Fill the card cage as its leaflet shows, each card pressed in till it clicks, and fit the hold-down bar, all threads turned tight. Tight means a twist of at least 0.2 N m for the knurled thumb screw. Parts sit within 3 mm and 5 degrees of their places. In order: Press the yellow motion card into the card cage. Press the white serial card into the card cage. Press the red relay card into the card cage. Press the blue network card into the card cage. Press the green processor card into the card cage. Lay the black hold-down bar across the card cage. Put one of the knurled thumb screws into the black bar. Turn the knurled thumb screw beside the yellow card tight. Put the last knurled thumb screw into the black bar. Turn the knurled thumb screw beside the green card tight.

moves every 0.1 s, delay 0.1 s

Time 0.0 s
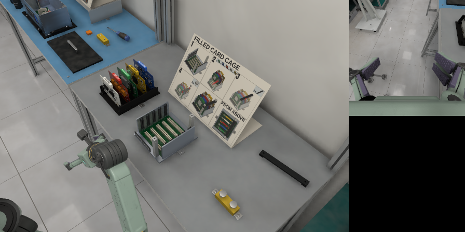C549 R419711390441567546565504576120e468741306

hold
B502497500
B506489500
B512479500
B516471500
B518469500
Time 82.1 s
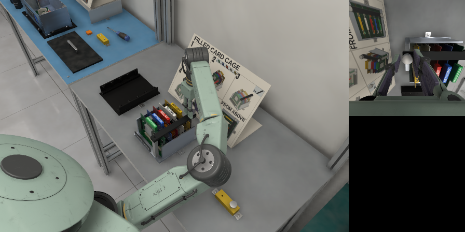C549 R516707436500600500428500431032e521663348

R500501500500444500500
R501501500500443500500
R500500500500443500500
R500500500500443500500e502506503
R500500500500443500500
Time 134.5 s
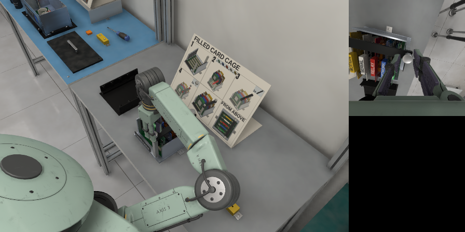C549 R481707409500600501446501416032e526665332

R500500500499444499500
R500500500499443500500e505517511
R500500500500442500500e501505503
R500500500500443499500e500498497
R500500500500443499500e500500501
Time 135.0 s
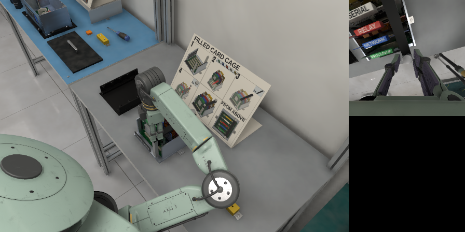C549 R481707409500600500544500410032e529675338

R500500500500444500500e500501501
R500500500500443500500e500499499
R500500500500443500500e500500500
R500500500500443499500e500501501
R500500500500444499500e499498499
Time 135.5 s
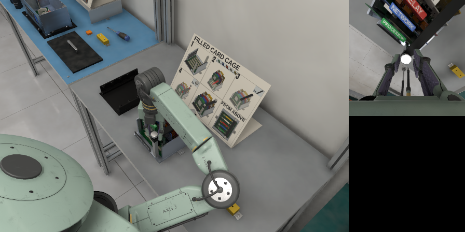C549 R481707409500600501600500493032e529674338

R500500500499444500500e499497499
R500500500499443500500e500498498
R500500500500444500500e500500500
R500500500500443500500e501502500
R500500500500443500500e500500500
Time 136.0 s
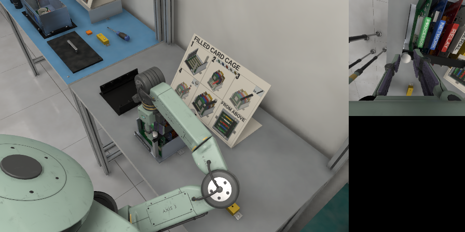C549 R481707409500600500558500581032e529674338

R500500500500442499500e500500500
R500500500500443499500e500500500
R500500500500443500500e499499501
R500500500500443500500e500500500
R500500500500443500500e500501501
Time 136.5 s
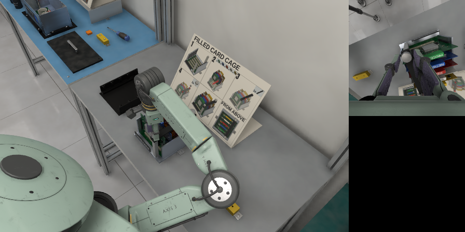C549 R481707409500600501460500592032e529674338

R500500500500443499500e500500500
R500500500500445499468e500501501
R500500500500462500500e500501501
R500501500499482500500
hold
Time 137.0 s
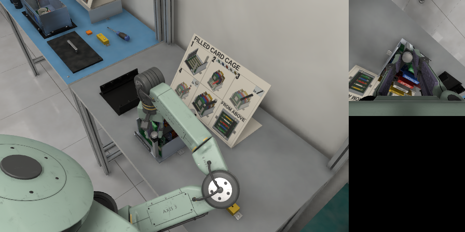C549 R480707409500600501403500523026e529675338

hold
R501501499500523500500
R501501499500546500500
R501501499500556500500
R501501499500558500500e493481489
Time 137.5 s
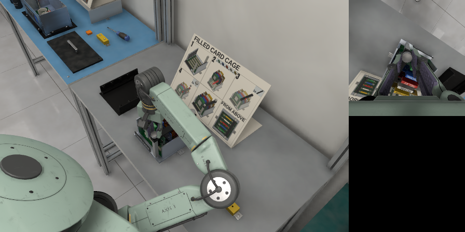C549 R481707409500600500412500548023e528671336

R500501500500559500500e497492495
R500500500500558500500e499498499
R500500500501559500500e500500499
R500500501501557500500e500499499
R500500501501558500500e499498499
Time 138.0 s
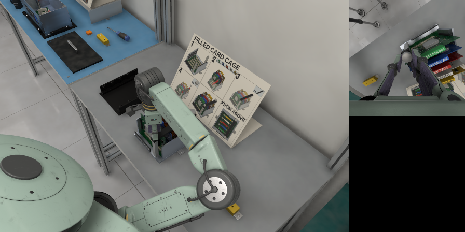C549 R481707408501600500497500600023e526666333

R500500502501557500500e499498499
R500500502501558500500e501502500
R500500502501557500500e501502501
R500500503501558500500e501501500
R501500503501556500500e500500500
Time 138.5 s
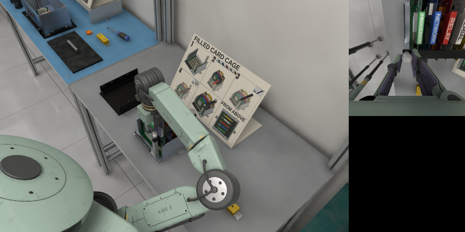C549 R480707408500600499585500553023e526666333

R501500503501541500500
R501500503501528500500e498495497
R502500503501521500500e500500500
R502500503501519500500e503506503
R502500503501519499500
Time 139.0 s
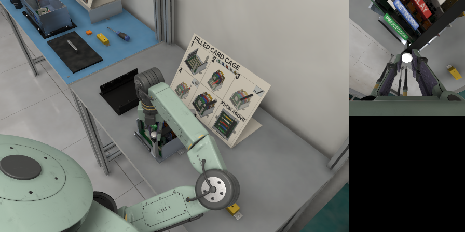C549 R480707408500600499599500486023e525665333

R502500503501521499500e499498499
R502500503501534499500e500500499
R502500503501549499500e501503501
R503500503501556499500e501502501
R503500503501558499500e500500500
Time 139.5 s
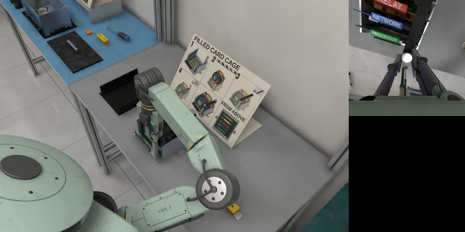C549 R480707408500600499577500436023e526666333

R503500502501557499500e500499499
R503500502501558499500e501501500
R504500502501558499500e497493496
R504500501500558499500e495489494
R504500501500557499500e493486492
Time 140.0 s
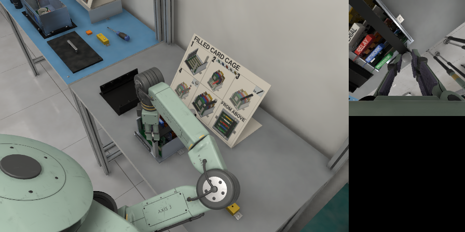C549 R480707409499600500483500401023e526665333

R503500500500553499510e486475487
R503500500500534499509
R502500500500507499500e501501500
R500500501500476500500e514525512
R500500501500455500500
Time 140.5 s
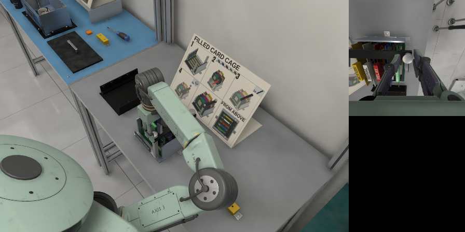C549 R481707409501600500424501435032e522659329

R500500500500446500500
R500500499500443499500e509522513
R500500500500445499500
R500500500500444499500e505517512
R500501500499443500500e502507505
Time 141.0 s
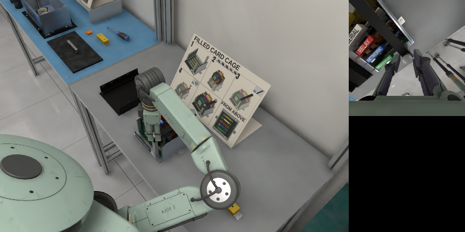C549 R481707409500600501496501400032e529672337

R500501500499444499500e499497499
R500500500500444499500e500500500
R500500500500443500500e500500500
R500500500500443500500e499498499
R500500500500444500500e500501501
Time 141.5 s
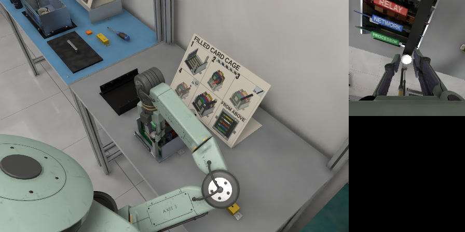C549 R481707409501600501589500455032e529674338

R499500500500444500500e500501501
R500500500500444500500e499497499
R500500500500444499500e500501501
R500500500500444499500e500501501
R500500500499444500500e499498499
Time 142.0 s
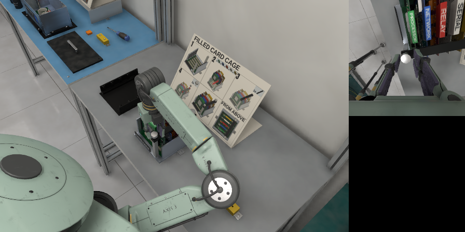C549 R481707409501600501585499553032e529674338

R500500499499443500500e500500500
R500500500500444500500e501501499
R500500500500444500500e500499499
R500500500500444500500e500501501
R500500500500444499500e500500501
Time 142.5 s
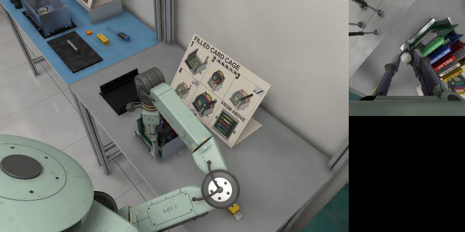C549 R481707409500600500499500600032e529674338

R500500500500443499500e499497499
R500500500500448500468e500500500
R500500500500464500500
R500501500500484500500
R500501500500495500500
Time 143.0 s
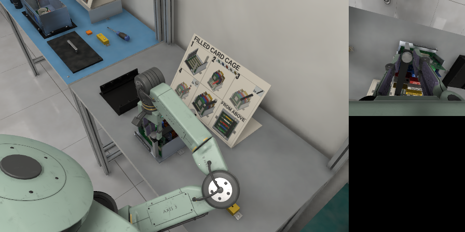C549 R481707409500600501421500561028e529675338

hold
hold
hold
hold
R500500500500522500500
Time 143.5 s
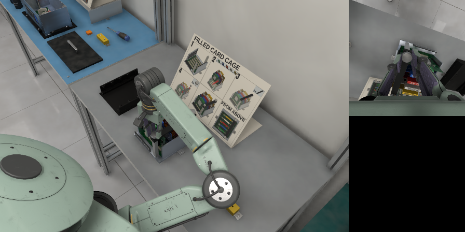C549 R481707409500600501418500557023e530676339

R500500500500544500500
R500500500500553500500e490471484
R500500500500552500500e492480489
R500500500500553501500e495488493
R500500501500553501500e499497498
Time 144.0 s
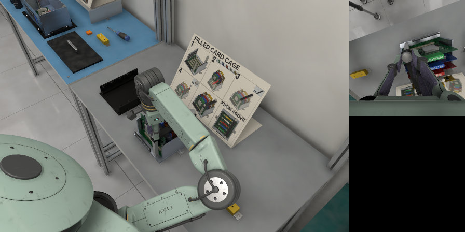C549 R481707409501600501465500594023e526667333

R500500501500554500500e501502501
R500500502500553500500e499499500
R500500502501554500500e500500500
R500500502501554500500e501502502
R500500503501554500500e500499500
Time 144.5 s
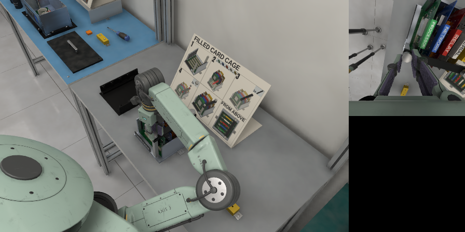C549 R481707408500600500565500576023e526665333

R500500503501553500500e500499500
R501500503501554500500e501503502
R501500503501553500500e500500500
R502500503501553500500e500500500
R502500503501554500500e501502501
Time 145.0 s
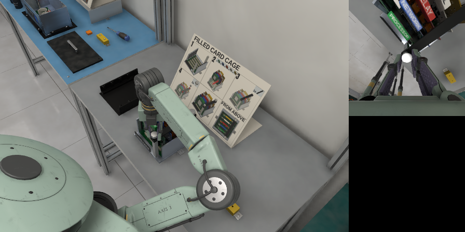C549 R480707408500600500599500490023e526666333

R502500503501554500500e499499499
R502500503501554500500e500500500
R503500503501553499500e501502501
R503500502501554499500e501503501
R503500502501554499500e501502500
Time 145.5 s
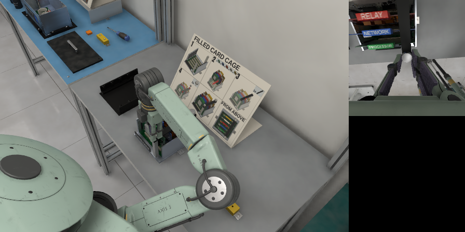C549 R480707408500600500548500412023e526666333

R503500502501554499500e501501500
R504500501501555499500e498495497
R504500501501550499500e494487492
R504500501501532499500e494487492
R503500500
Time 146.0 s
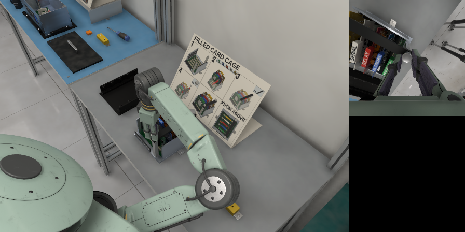C549 R480707409500600500455500411023e525664332

R503500500500502499500
hold
R500500500500500500500
hold
hold
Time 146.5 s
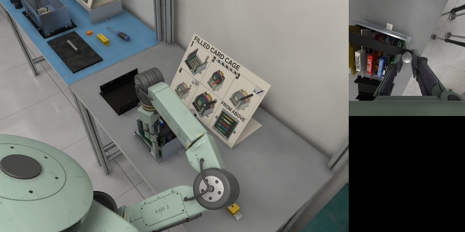C549 R480707409500600500445500417023e524662331

hold
R501500500500499500510
R501500500500499500509
R500500500500500500500
hold
R500500500500498500500
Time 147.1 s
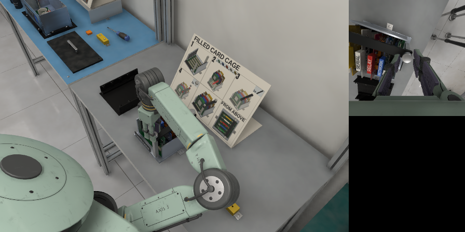C549 R480707409499600500446500416032e524662331

R501500500500481499500
R502500500500459499500
R502500500500446499500
R501500500500443500500e511531518
R500500500500442500500e507521511
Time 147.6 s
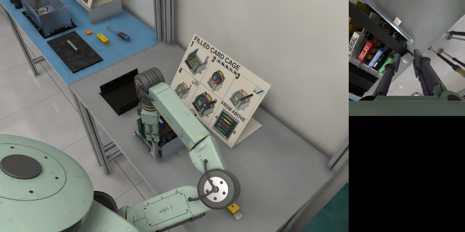C549 R481707409500600500491500400032e527669335

R500501500500443500500e502507504
R500500500500444499500e500501501
R500500500500442499500e500500501
R500500500500442500500e500500500
R500500500500445500500e500499499
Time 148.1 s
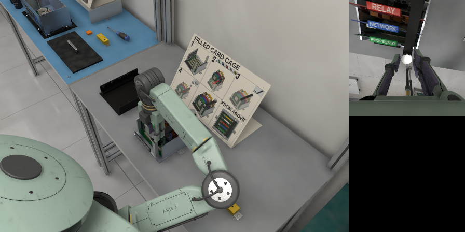C549 R481707409501600501582500443032e529674338

R500500500500462500500
R500500500500483499500
hold
R500500500500500500468
hold
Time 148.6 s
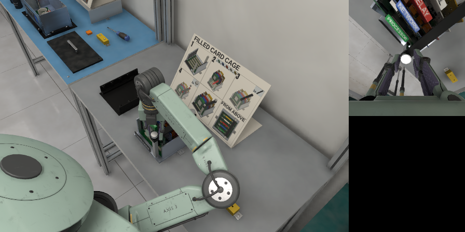C549 R481707409501600501600499495032e529675338

hold
hold
hold
hold
hold
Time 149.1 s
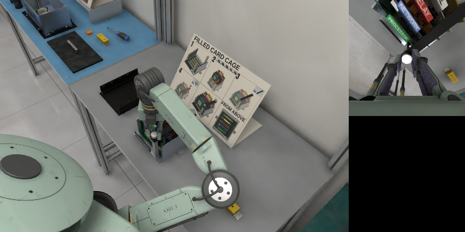C549 R480707409500600501600500495024e529675338

hold
hold
hold
R502500500500523500500
R502500500500545500500
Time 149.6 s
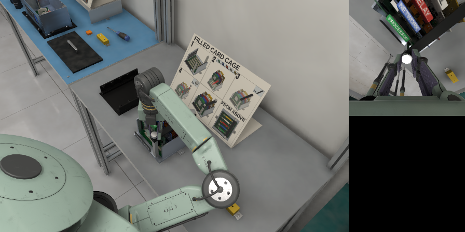C549 R480707409500600501600500495023e529675338

R501500500500556500500
R501500500500556500500e492480489
R501500500500555500500e497492495
R501500500500556501500e500499498
R501500500501556501500e501503501
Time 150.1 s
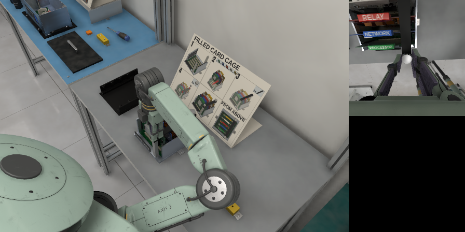C549 R481707409501600500549500413023e526665333

R501500501501555500500e500500499
R500500501501555500500e499498498
R500500501501552500500
R500500501501533500500e495489494
R500500501501513500500
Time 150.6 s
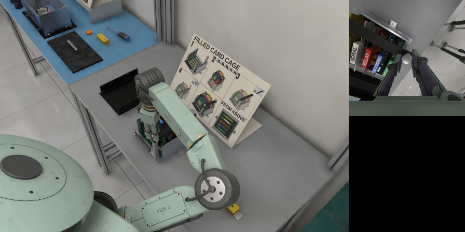C549 R481707408500600500457500410023e525663332

hold
hold
R500500502501499500510
R500500502501499500509
hold
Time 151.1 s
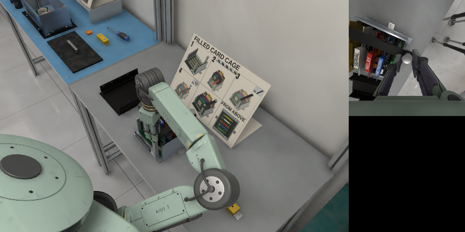C549 R481707409500600500453500412028e524662331

hold
R500500499500496500500
R500500500500477500500
R500500500500456499500
R500500500500444499500e512530517
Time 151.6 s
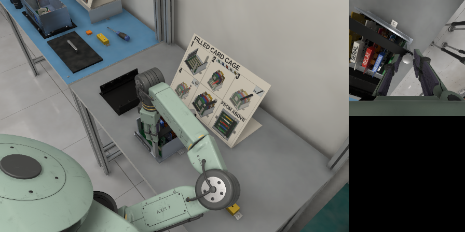C549 R481707409500600500465501406033e525664332

R500500500500443500500e509527516
R500500500499442500500e505515509
R500500500499443499500e501504503
R500500500500443499500e500500501
R500500500500443500500e500500500
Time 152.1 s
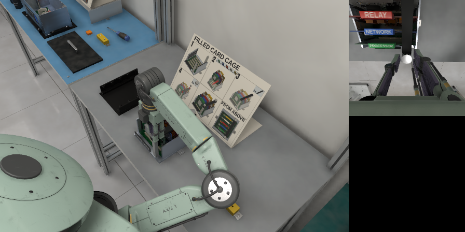C549 R481707409500600500563500422033e529674338

R500500500500442500500e500500500
R500501500500447500500e501504501
R500500500500465500500
R500500500
hold
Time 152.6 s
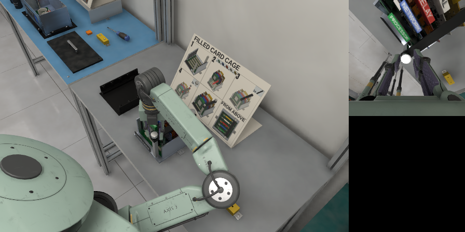C549 R481707409500600500600500503033e529675338

R500500500500500500468
hold
hold
hold
hold
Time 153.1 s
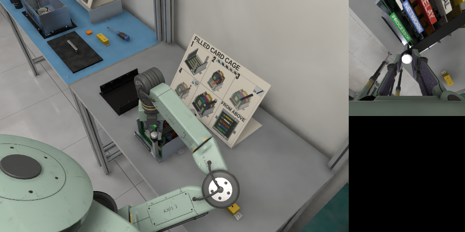C549 R480707409500600500600500504024e529676339

hold
hold
hold
R502500500500524499500
R502500500500547500500
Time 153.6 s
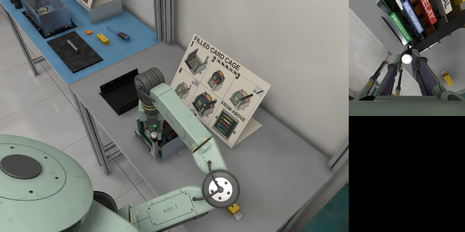C549 R480707409500600500600500504023e529676339

R502500500500558500500
R502500500500558500500e493482490
R501500500500559500500e496490494
R501500500500558500500e498495497
R501500500500559500500e500500500
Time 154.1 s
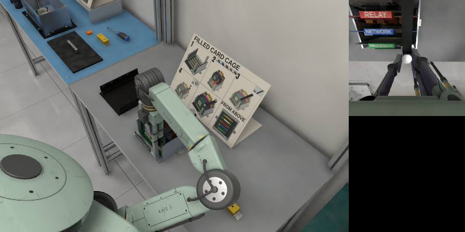C549 R480707409500600500562500422023e526666333

R501500500500557500500e501502501
R501500501500557500500e498496498
R501500501500554500500
R501500501500535500500
hold
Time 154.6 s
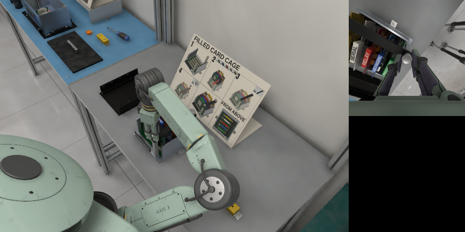C549 R481707408500600500457500409023e525663331

hold
hold
R500500500500500500500
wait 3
R500500500500500500510
R500500500500500500509
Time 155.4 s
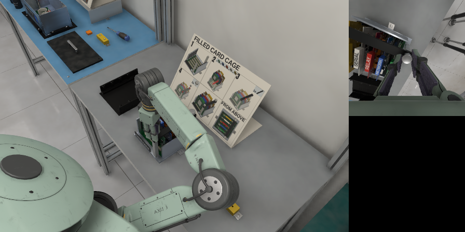C549 R480707408500600500453500412023e523661330

hold
hold
R500500501500491500500
R500500501500470500500
R501500501500451500500
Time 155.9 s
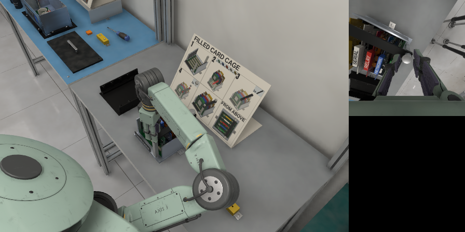C549 R480707409500600500462500407032e524661331

R501500501500444500500e513531517
R500500501500443500500
R499500500500443499500e505516510
R500500500500443499500e501503502
R500500500500443499500e500502502
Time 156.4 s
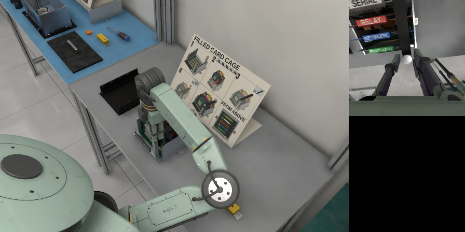C549 R481707409500600501550500414032e529674338

R500500500500443500500e500501501
R500500500499443500500e499497499
R500500499500452500500e499497498
R500500500500472500500
hold
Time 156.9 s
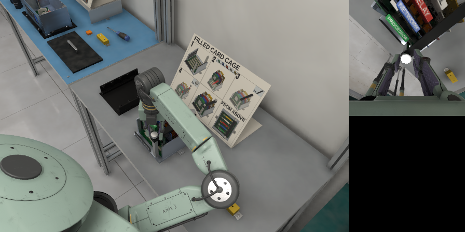C549 R481707409500600501600500500032e529674337

hold
R500500500500500500468
hold
hold
hold
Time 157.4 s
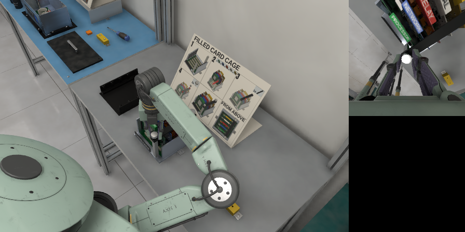C549 R480707409500600500600500504024e529674338

hold
hold
hold
hold
hold
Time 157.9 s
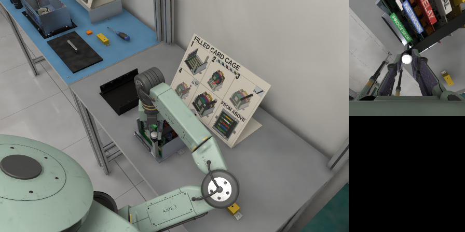C549 R480707409500600500600500504023e529674338

hold
R502500500500520499500
R502500500500540500500
R502500500500549500500
R502500500500549500500e493483490
R501500500500549500500e496491495
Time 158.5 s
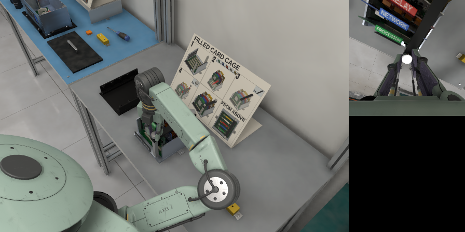C549 R480707409500600500588500453023e527668334

R500500500500490500500e500501501
hold
hold
hold
hold
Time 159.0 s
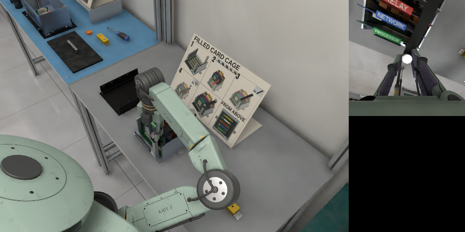C549 R480707409500600500589500454023e526667333

R501500501500510500500
R501500501500519500500e500499500
R500500501500523500500e502504502
R500500501500524500500
R500500501500525500500
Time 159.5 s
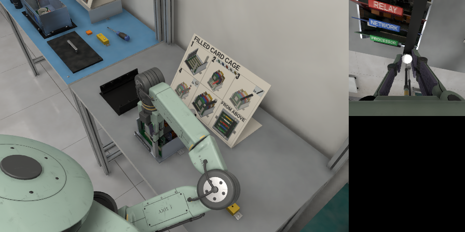C549 R480707409500600500578500437023e526667334

R500500501500523500500e499496498
R500500501500515500500
R500500501500507500500
hold
hold
